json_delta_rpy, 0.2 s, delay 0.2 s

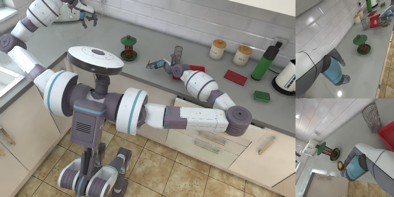R 561 -150 1010, -15 94 -32, 92 1 -39, 2, tips 22 43 153, 24 74 154, 9 56 79. L 685 328 1144, 0 -1 -100, -71 71 0, 24, tips 21 -28 154, 22 -89 155, 9 -54 93. Camera -503 -380 1958, 63 13 -76, 27 -96 6

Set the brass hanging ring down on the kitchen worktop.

{"right": {"position": {"x": 31.6, "y": 12.3, "z": -9.2}, "rotation": {"roll": -2.9, "pitch": -4.9, "yaw": -1.0}, "grip": 0.00}, "left": {"position": {"x": 0.0, "y": -0.1, "z": 0.0}}}
